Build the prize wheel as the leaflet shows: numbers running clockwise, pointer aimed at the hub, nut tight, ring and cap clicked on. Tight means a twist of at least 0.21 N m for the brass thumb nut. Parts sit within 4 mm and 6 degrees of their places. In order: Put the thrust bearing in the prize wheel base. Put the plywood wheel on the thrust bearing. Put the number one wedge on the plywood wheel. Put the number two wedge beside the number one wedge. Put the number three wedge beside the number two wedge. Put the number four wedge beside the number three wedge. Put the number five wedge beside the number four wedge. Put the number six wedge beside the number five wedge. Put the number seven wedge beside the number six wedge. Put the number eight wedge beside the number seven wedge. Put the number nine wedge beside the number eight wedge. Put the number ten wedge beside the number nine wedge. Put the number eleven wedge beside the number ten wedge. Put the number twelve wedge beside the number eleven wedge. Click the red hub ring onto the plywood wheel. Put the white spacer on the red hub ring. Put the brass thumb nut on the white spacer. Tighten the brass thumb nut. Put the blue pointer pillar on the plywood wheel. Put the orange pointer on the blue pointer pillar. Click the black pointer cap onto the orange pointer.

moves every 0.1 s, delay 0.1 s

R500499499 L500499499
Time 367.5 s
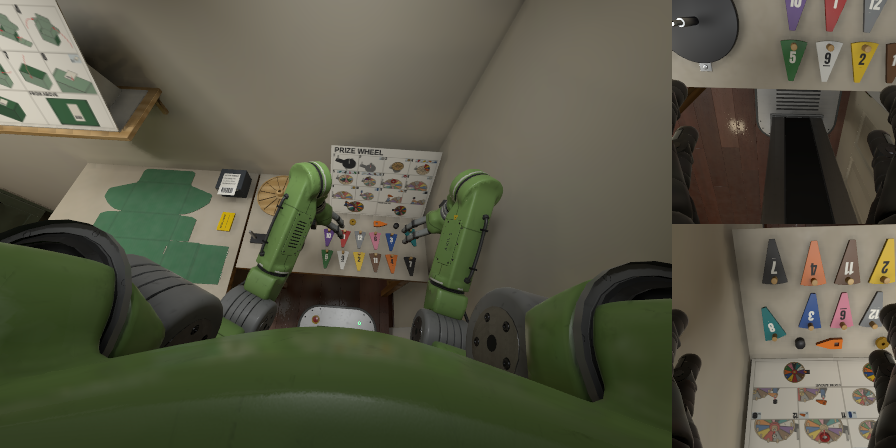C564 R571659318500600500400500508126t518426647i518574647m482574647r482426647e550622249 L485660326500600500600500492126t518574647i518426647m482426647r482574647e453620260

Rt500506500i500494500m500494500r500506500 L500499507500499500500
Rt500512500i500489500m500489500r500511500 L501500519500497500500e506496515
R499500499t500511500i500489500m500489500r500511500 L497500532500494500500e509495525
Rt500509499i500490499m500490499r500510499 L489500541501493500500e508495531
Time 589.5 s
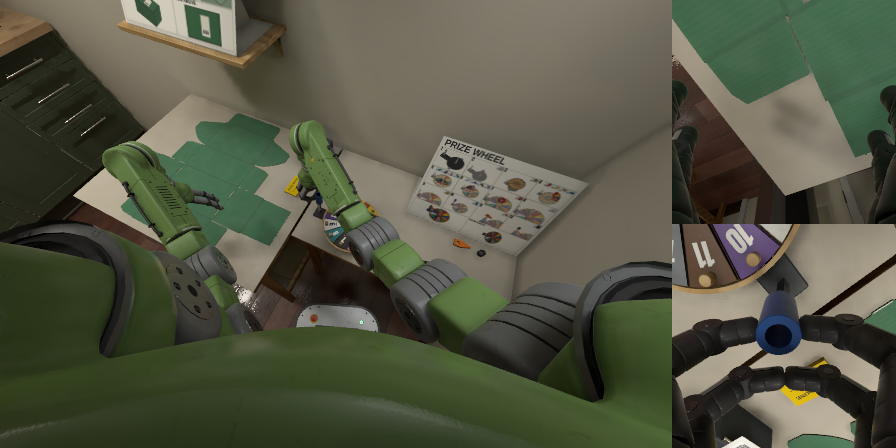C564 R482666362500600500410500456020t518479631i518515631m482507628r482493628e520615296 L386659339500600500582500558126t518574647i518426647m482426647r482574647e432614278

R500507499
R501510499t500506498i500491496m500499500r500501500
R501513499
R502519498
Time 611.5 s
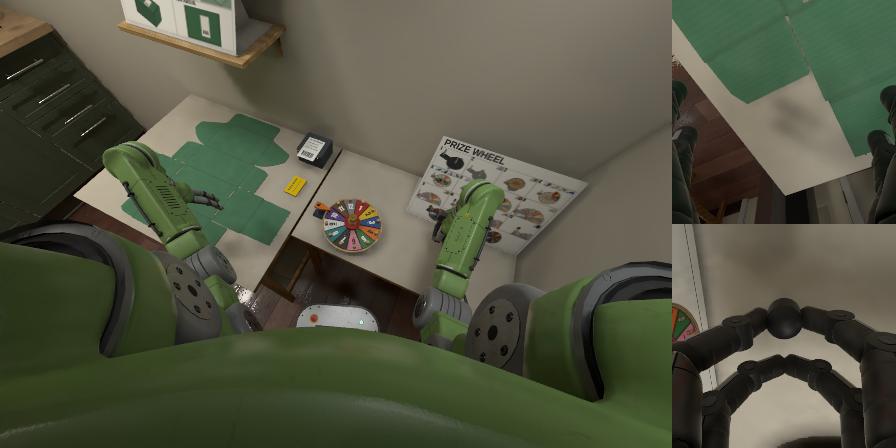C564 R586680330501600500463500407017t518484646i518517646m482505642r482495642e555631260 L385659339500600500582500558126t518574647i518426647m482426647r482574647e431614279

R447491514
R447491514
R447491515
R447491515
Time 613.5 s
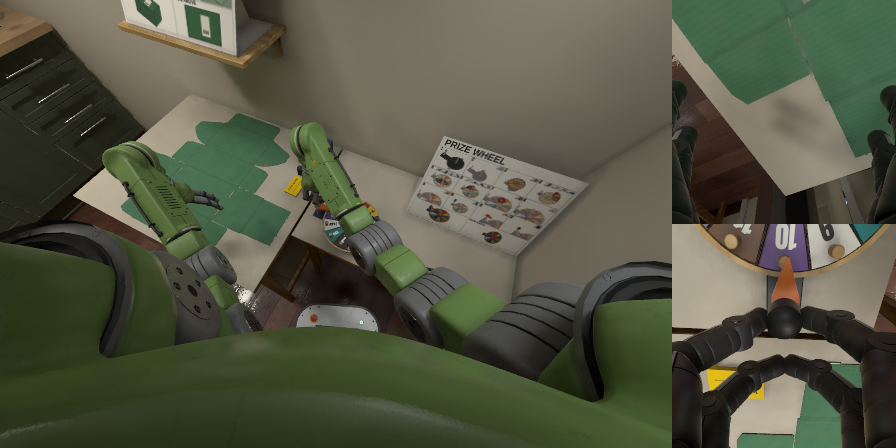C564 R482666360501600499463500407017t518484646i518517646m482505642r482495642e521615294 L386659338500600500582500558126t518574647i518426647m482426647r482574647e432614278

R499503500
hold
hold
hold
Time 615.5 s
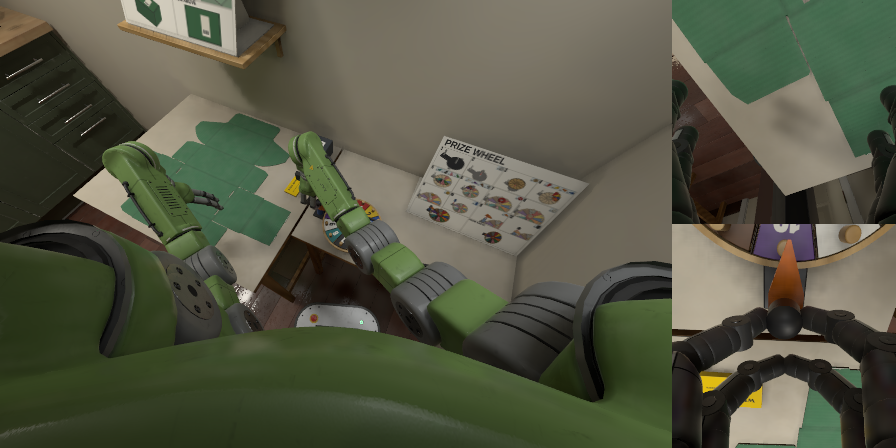C564 R480673361500600500463500407017t518484646i518517646m482505642r482495642e520616294 L386659338500600500582500558126t518574647i518426647m482426647r482574647e432614278

R501507499
R501506499
R501507498
R501507498
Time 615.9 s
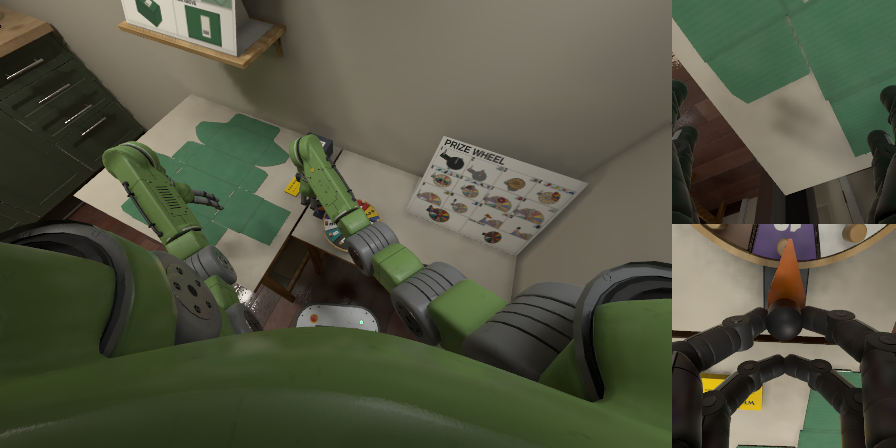C564 R480675361499600501463501407017t518484646i518517646m482505642r482495642e520617295 L386659339500600500582500558126t518574647i518426647m482426647r482574647e432614279

hold
hold
R502503499t500510496i500484494m500492496r500508496
R502500499t500499500i500499500m500499500r500501500
Ri500501500m500501500r500499500
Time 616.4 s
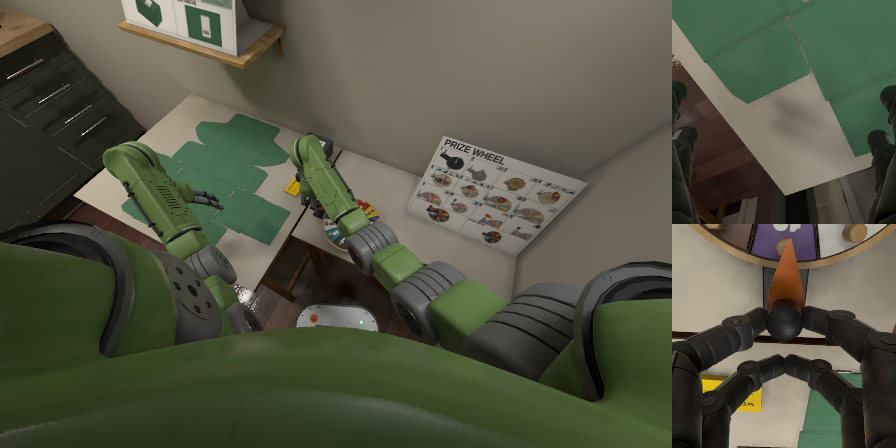C564 R480675361500600501463500407019t518484646i518518646m482506642r482494642e520617295 L386659339500600500582500558126t518574647i518426647m482426647r482574647e432614279

Rt500499500i500501500m500501500r500499500
R501500498t500498500i500501500m500502500r500498500
Rt500497500i500501500m500502500r500498500
Rt500491500i500508500m500513502r500487502
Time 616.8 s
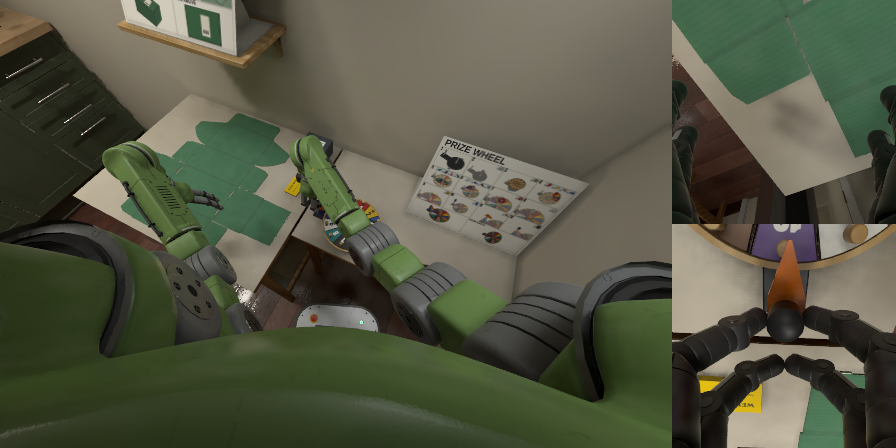C564 R480676360499600500463500407023t518481646i518520646m482508643r482492643e520617294 L386659339500600500582500558126t518574647i518426647m482426647r482574647e432614278

Rt500486500i500513500m500521503r500479503
Rt500486500i500514500m500523503r500477503
Ri500509500m500516502r500484502
R501497499m500509501r500491501
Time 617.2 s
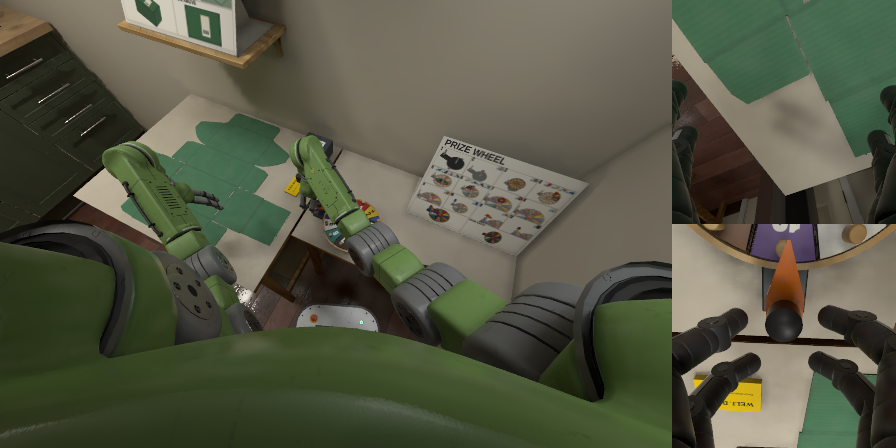C564 R480676360499600501463500407053t518466646i518534646m482531646r482469646e520617294 L386659339500600500582500558126t518574647i518426647m482426647r482574647e432614278

R501487499
R503476499
R516470497m500501500r500499500
R531471494
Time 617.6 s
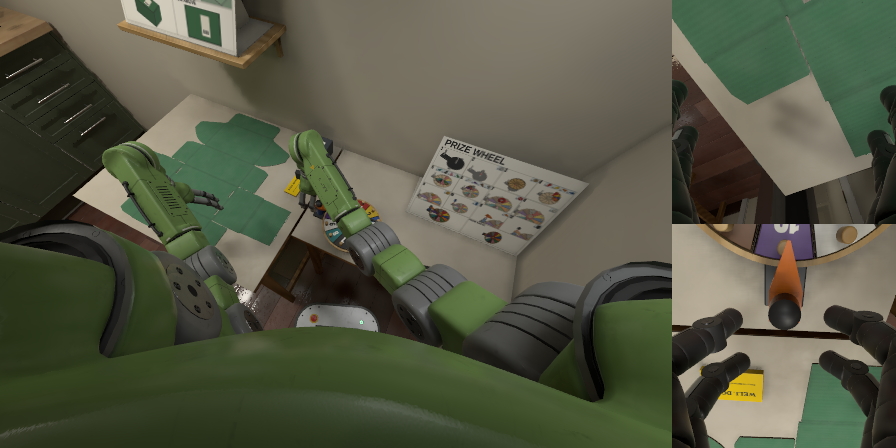C564 R482668360499600501463501407055t518464646i518535646m482535646r482465646e522617293 L386659338500600500582500558126t518574647i518426647m482426647r482574647e432614278

R544479492
R550488491499500499500
R553494491
R553496491
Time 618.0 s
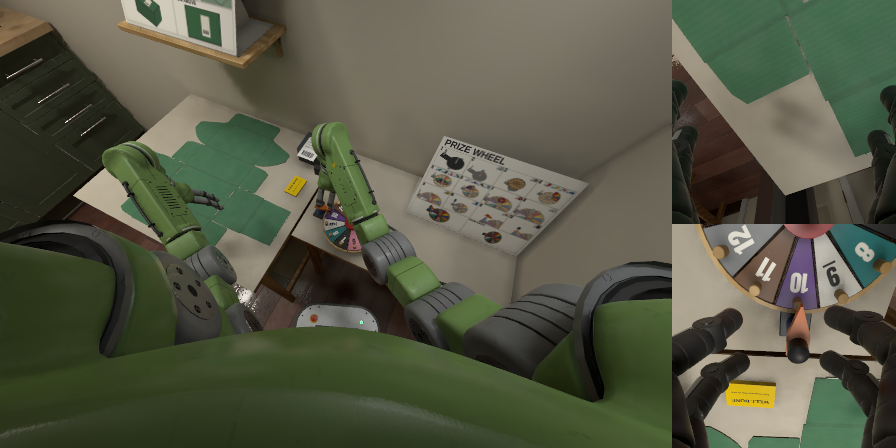C564 R501661357499600501463501407055t518464646i518535646m482535646r482465646e531620288 L386659339500600500582500558126t518574647i518426647m482426647r482574647e431614279

R553496490
R553496490
R554497490
R554497491
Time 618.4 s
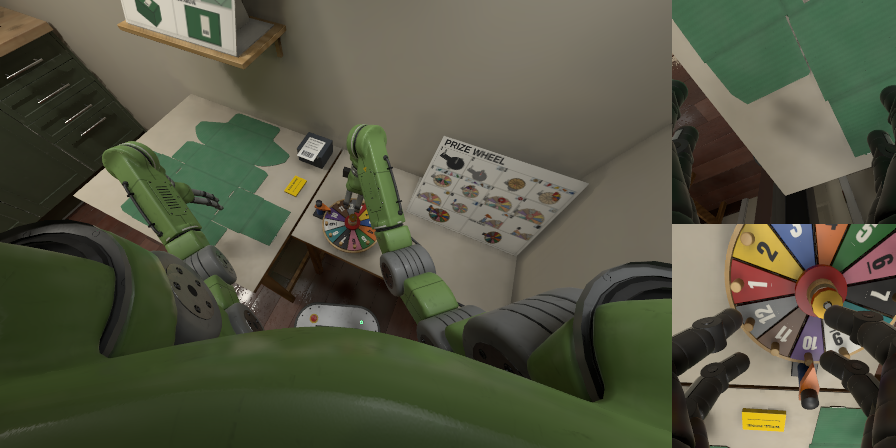C564 R522660353499600501463501407055t518464646i518535646m482535646r482465646e541621281 L386659339500600500582500558126t518574647i518426647m482426647r482574647e431614279

R554497491
R554496491
R553496490
R553496490
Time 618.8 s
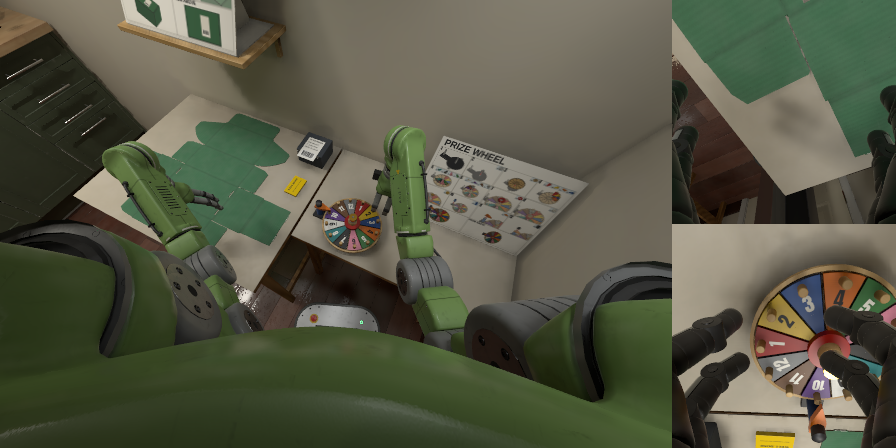C564 R544658350499600501463500407055t518464646i518535646m482535646r482465646e548621276 L386659339500600500582500558126t518574647i518426647m482426647r482574647e431614279

R553497490
R553497491
R553497491
R550498491
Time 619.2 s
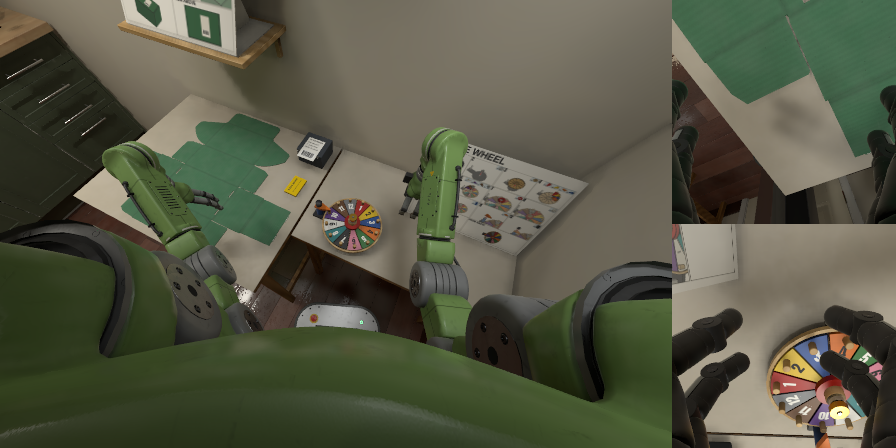C564 R565657346499600501463500407055t518464646i518535646m482535646r482465646e554619274 L385659339500600500582500558126t518574647i518426647m482426647r482574647e431614279

R541503492
R530507494
R516505497
R505502498
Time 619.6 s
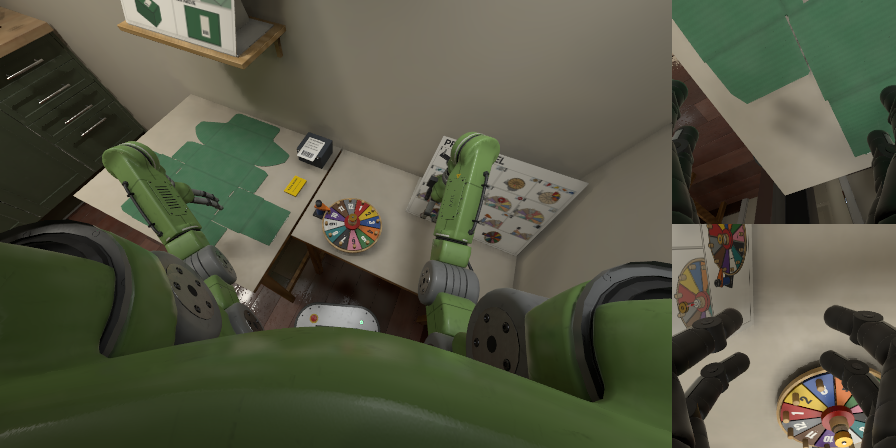C564 R578659344499600500463500407055t518464646i518535646m482535646r482465646e557619273 L385659339500600500582500558126t518574647i518426647m482426647r482574647e431614279

hold
hold
hold
hold
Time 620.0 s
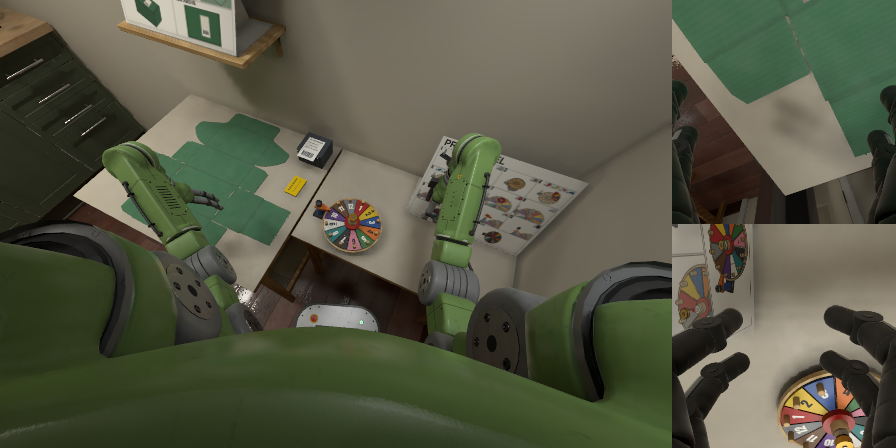C564 R578659344500600500463500407055t518464646i518535646m482535646r482465646e558619273 L386659339500600500582500558126t518574647i518426647m482426647r482574647e431614279

hold
hold
hold
hold
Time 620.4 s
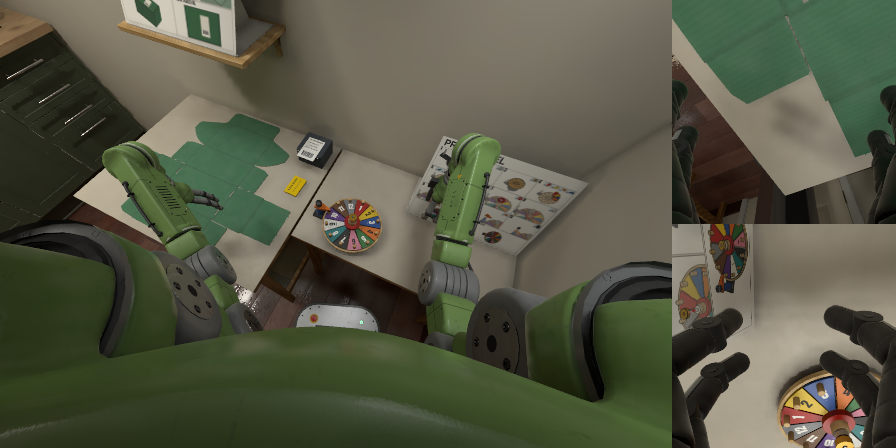C564 R578659344500600500463500407055t518464646i518535646m482535646r482465646e557619273 L385659339500600500582500558126t518574647i518426647m482426647r482574647e431614279

hold
hold
hold
hold
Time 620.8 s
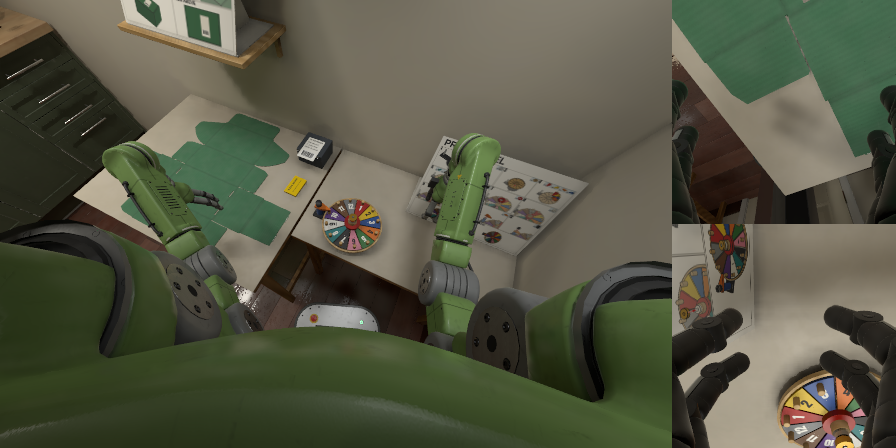C564 R578659344500600500463500407055t518464646i518535646m482535646r482465646e557619273 L385659339500600500582500558126t518574647i518426647m482426647r482574647e431614279

done
